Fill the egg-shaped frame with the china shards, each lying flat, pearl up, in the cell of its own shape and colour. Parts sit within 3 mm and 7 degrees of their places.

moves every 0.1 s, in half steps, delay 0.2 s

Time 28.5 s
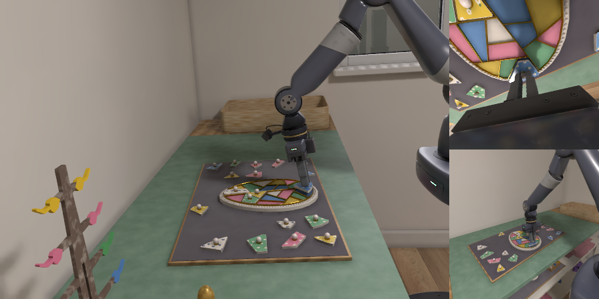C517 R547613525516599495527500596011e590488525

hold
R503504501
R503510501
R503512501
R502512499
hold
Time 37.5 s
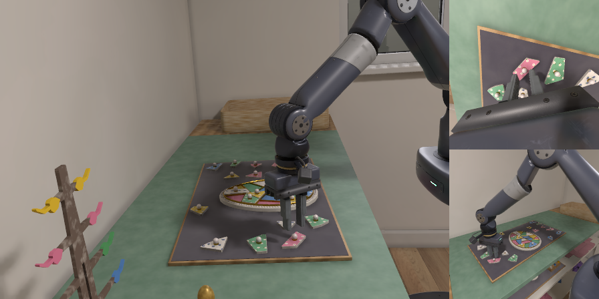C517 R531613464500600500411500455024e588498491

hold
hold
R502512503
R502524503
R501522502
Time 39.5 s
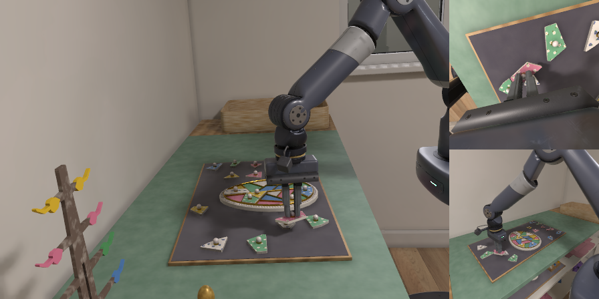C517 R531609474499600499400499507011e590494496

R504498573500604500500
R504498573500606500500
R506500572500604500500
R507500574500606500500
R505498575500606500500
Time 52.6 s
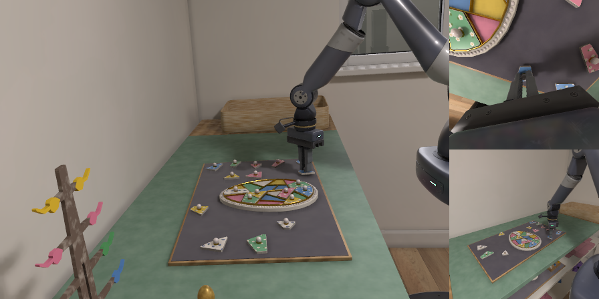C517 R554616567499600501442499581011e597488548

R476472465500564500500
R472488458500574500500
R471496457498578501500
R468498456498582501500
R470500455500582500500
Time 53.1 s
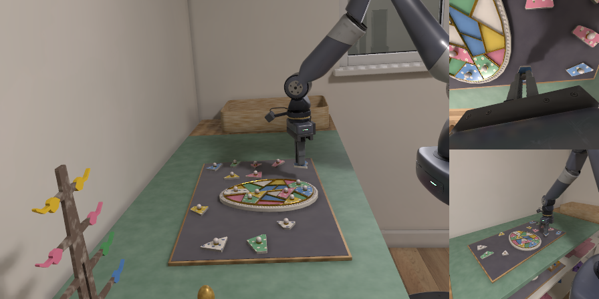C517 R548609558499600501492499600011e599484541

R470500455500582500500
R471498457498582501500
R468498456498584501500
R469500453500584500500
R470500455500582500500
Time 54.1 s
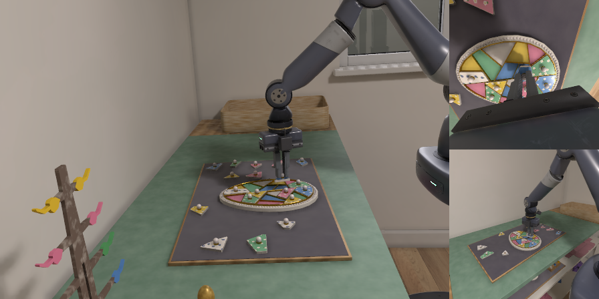C517 R532610536499600501598501522011e590489529

R502508499
R503504501
hold
hold
hold
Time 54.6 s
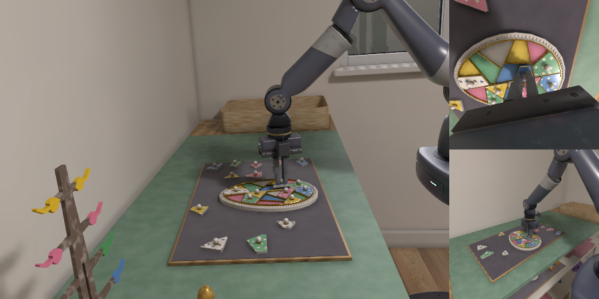C517 R532613535499600501598501517011e588491529

R501502502
R501508502
R501512502500502500500
R501510502
R503506501
R503502501500500500513
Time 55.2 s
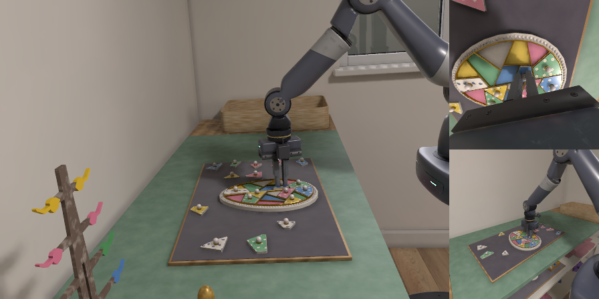C517 R531615535499600501599500517011e587492529

hold
R500500500
hold
hold
hold
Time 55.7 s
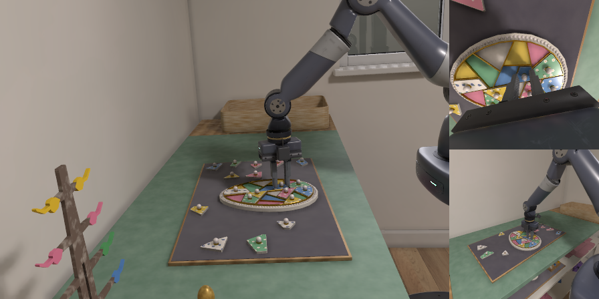C517 R532616535500600501599500517024e586493529

R503484501
R503474505498498501500
R503474526498492501500
R506480552500484500500
R507488586500474500500
R508496612500466500500
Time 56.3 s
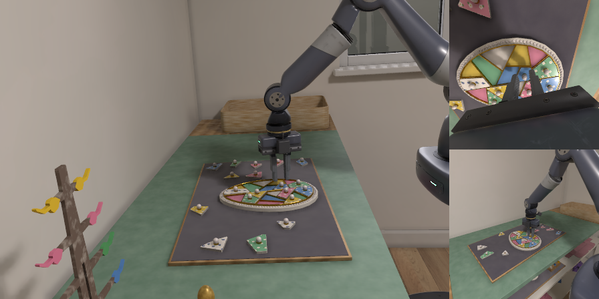C517 R532612539499600500598501521024e588491530

R509500628500462500500
R510500629500460500500
R511500631502460499500
R509500628502462499500
R508500617501464502500
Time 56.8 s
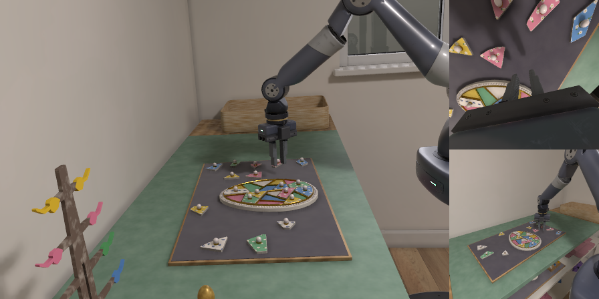C517 R534611570500600500586501552024e590493546

R507502599501470502500
R506508565502480499500
R503512530502490499500
R501514511
R501508502501498502500
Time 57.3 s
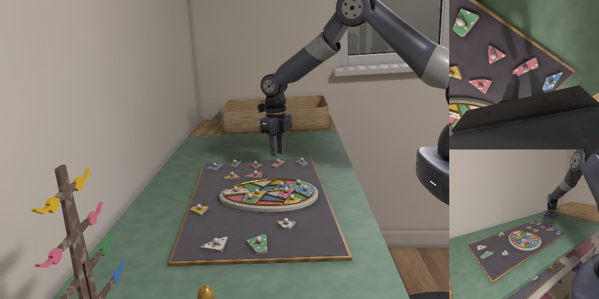C517 R535613596500600500569500572024e591499560

R502504499
R502500499500500500500
hold
hold
R501512497
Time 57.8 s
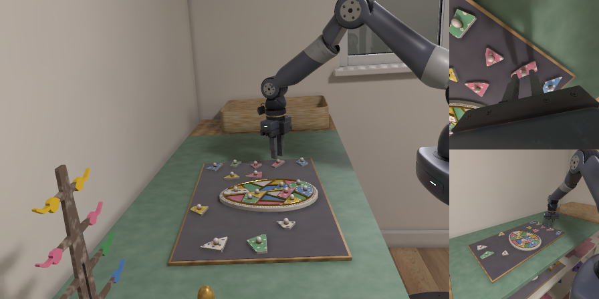C517 R535615597500600500568500573024e590501562

R501524497
R502522499
R503512501500500500476
hold
R502500499
hold
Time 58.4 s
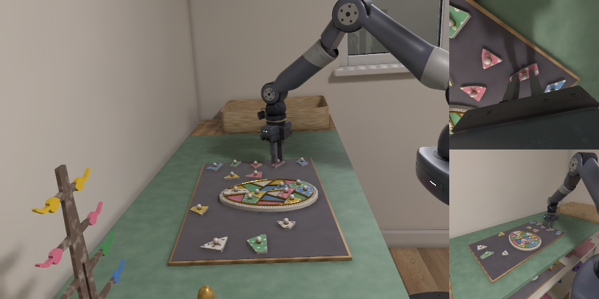C517 R535619596500600500568500573018e589503562

hold
hold
R501496497
R499480489500494500500
R497462474501484502500
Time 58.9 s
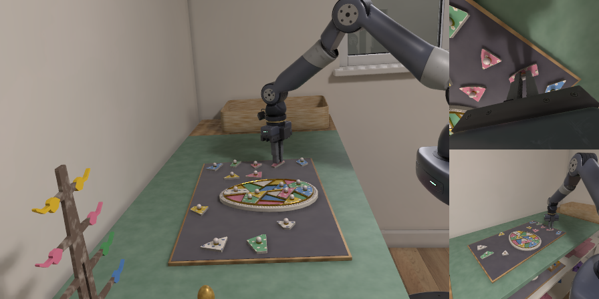C517 R535619596500600500568500573011e589504562

R492454440501462502500
R487458407500442500500
R483472383500428500500
R480486374500422500500
R480494369500418500500
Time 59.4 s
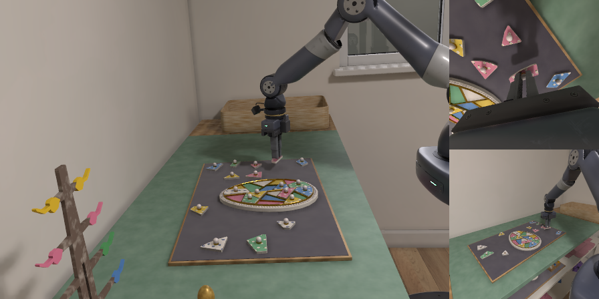C517 R533611584499600501546500589011e591496554

R479498368499416498500
R481500371497418499500
R481500371498418501500
R480498369498418501500
R479498372500420500500
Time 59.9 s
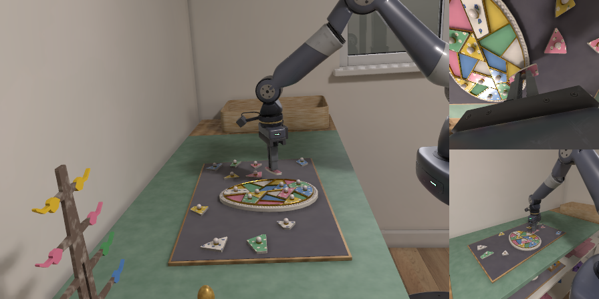C517 R527609548500600500470500595011e588492535

R481502380500424500500
R485506394498432501500
R489512431498454501500
R495518462498476501500
R499516487498492501500
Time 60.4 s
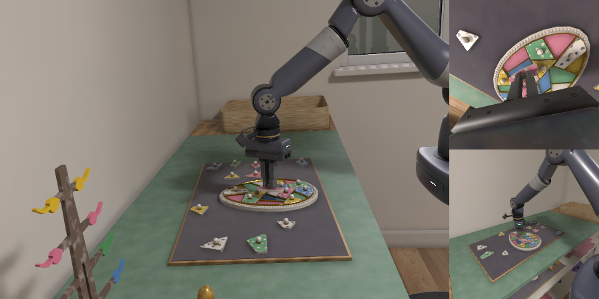C517 R522610517500600501418499557011e585494518

R501508497500498500500
R501504502
hold
hold
hold
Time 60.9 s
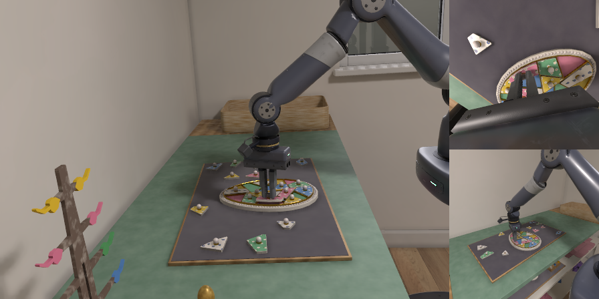C517 R521613510499600500409499542011e583497515

hold
R504502503500498500500
R504508503500494500500
R502512503
R501510502
R501506502
R503502501498500501513
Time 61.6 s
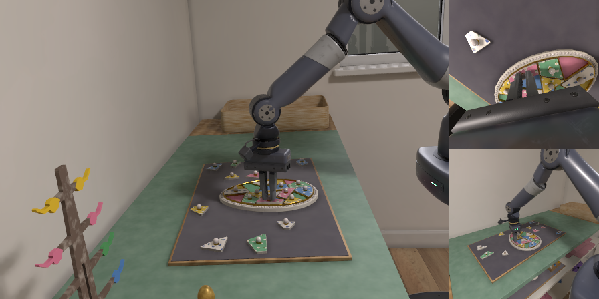C517 R521615510500600500408500539011e582497516

R503500501
hold
hold
hold
hold
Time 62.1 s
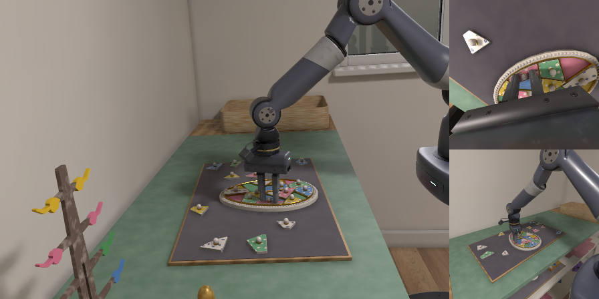C517 R521616510499600499408500539024e582498516

R500484500
R501472497
R499472487501498502500
R498480471500494500500
R489488444500488500500
R483496420500482500500
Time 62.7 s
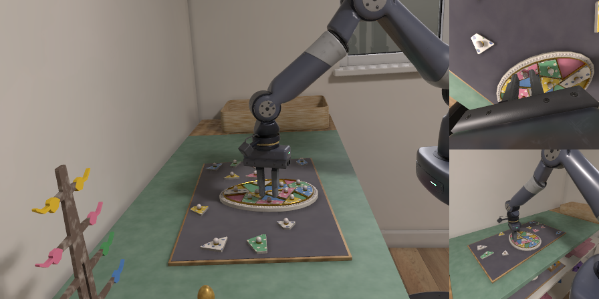C517 R521612508499600500408499538024e583496515

R480500394500478500500
R477500380500474500500
R476500378500474500500
R477498385500476500500
R482498409498480501500
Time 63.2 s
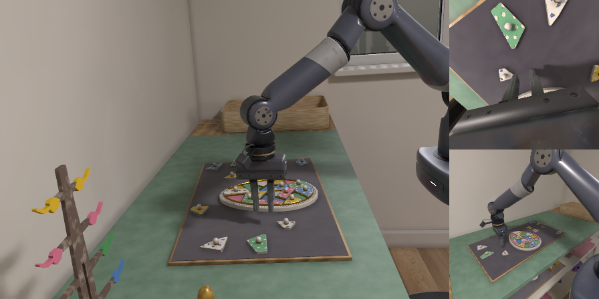C517 R515611482499600500402499519024e582501503

R488500433498486501500
R493508463498492501500
R497514483
R500512496
R500508500
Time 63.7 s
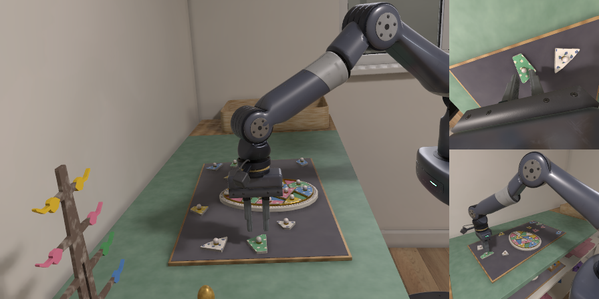C517 R511613463500600500400500506024e579511491

R501502502
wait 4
R502498503
hold
R502496503
hold
hold
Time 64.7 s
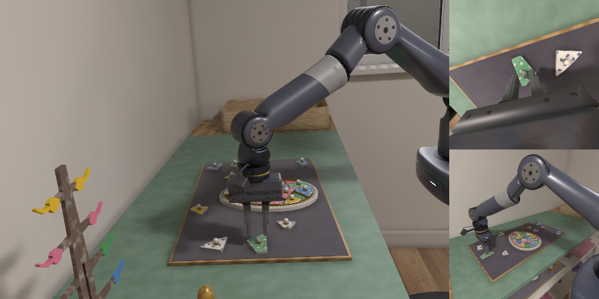C517 R511615462499600500400499506024e578512491

hold
R503512501
R504524503
R504522503
R501512502500500500476
hold
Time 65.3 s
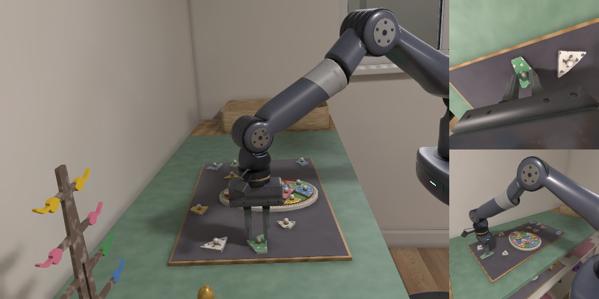C517 R511618462499600500400499506024e578513490

R501500502
hold
hold
R503498501
R504496503
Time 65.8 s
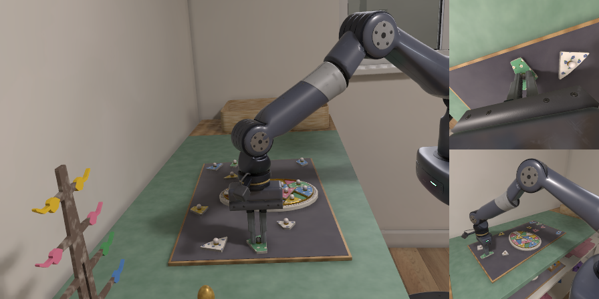C517 R511619462500600500400500506010e577515490

R502478508500506500500
R502460520500518500500
R502454545500544500500
R500458571500570500500
R502470590500588500500
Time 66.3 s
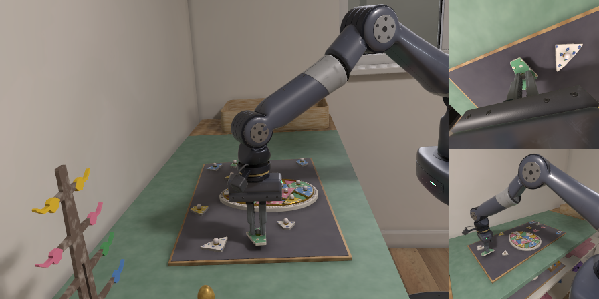C517 R511614465499600500401499516011e578512492

R502484602501602502500
R502496602501604502500
R503498604500604500500
R502498606500606500500
R500498603500606500500
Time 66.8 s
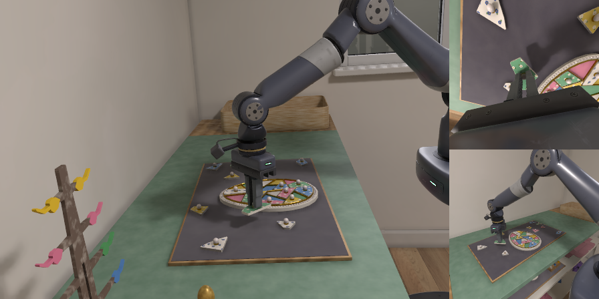C517 R511609490499600500450499587011e580503504

R501498605500608500500
R503498604500606500500
R502498602500606500500
R503498599500602500500
R501500593500594500500
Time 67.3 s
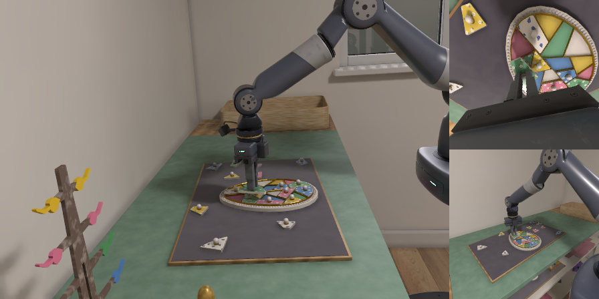C517 R511609519499600500547500588011e580500519

R501506580500582500500
R502514554501556502500
R503518526501528502500
R503514510
R501508502500502500500
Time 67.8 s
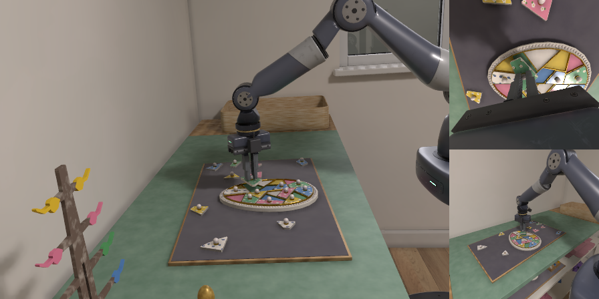C517 R511611539499600500593501536011e579502531

R500502500
hold
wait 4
R502500499
hold
hold
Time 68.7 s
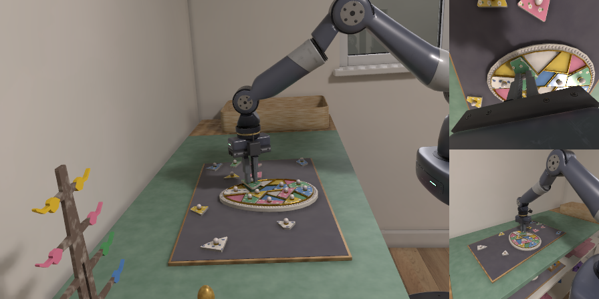C517 R511613540499600500594501533011e578503531

R502498499
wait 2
R503504501500506500500
R503508501500510500500
R503512501
R503510501500502500500
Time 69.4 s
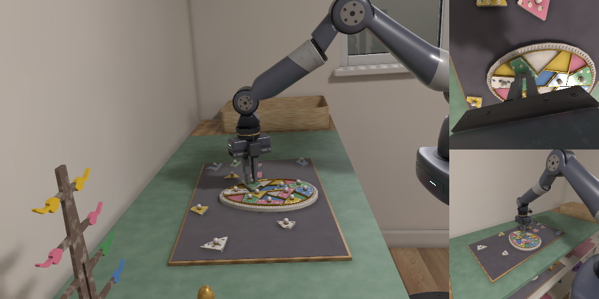C517 R511614539499600500595501532011e578503531

R503506501
R500502500500500500513
hold
hold
R503498501
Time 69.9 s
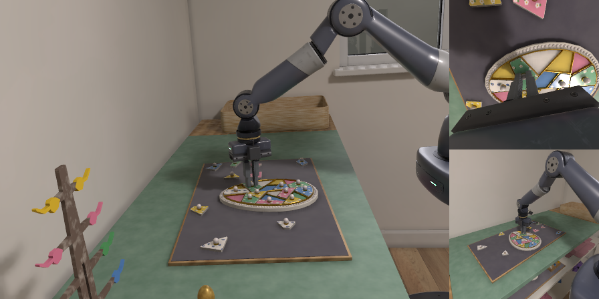C517 R511616539500600500596500529011e577505531

hold
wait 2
R499484507
R495472516
R484472541
R471482567
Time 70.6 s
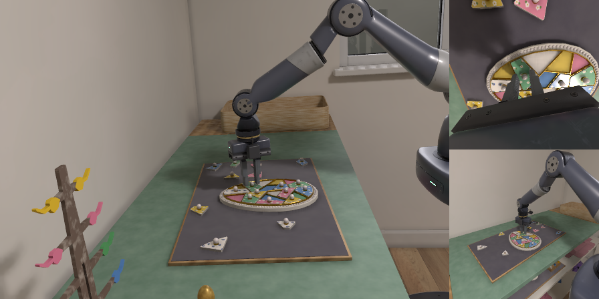C517 R511614540500600500596500529024e577504531

R460490593
R455496605
R459500599
R467502580
R480508550
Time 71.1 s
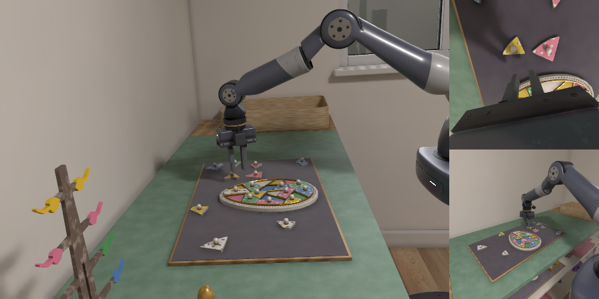C517 R501611562500600500596500529024e575512541

R490514524
R498512508
R501508502
hold
hold
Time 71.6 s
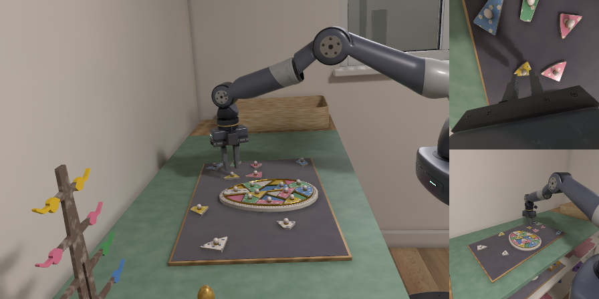C517 R497614572500600500596500529024e571522548

hold
R502512499
R502524499501500502500
R502524499
R502512499500500500476
R501504502
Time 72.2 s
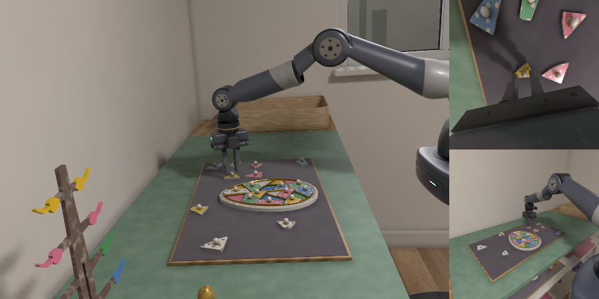C517 R497617572499600501596500529024e571524548

R501500502
hold
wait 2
R501496497
R503480489
R505460472500502500500
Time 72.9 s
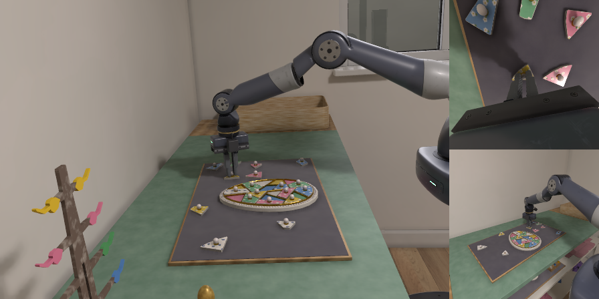C517 R497619572499600501596500529011e570525548

R510452435500506500500
R515460400500508500500
R517476383500510500500
R517492387500510500500
R512510422
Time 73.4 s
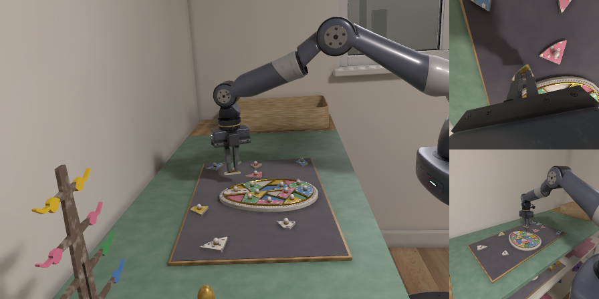C517 R498611558499600501597501525011e573515540

R507518459498502501500
R503516485497502499500
R503508496
R501504502
hold
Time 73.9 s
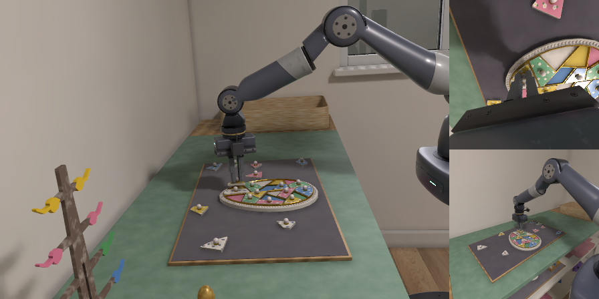C517 R501613540499600500598501520011e573510531

hold
hold
R503502501
R503508501
R503512501
R502510499
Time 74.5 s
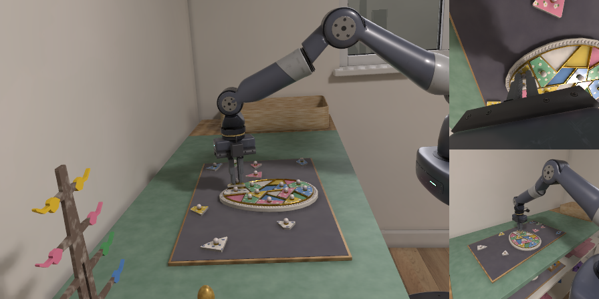C517 R501614540500600500598500520011e573511531

R502506499
R503502501501500502513
R501500502
R501500502500500500500
hold
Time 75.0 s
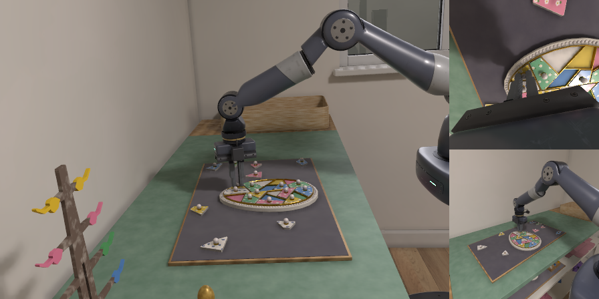C517 R501616540499600501598501520013e573512531

hold
hold
R502484499
R503472501
R503472505
R509482516500504500500
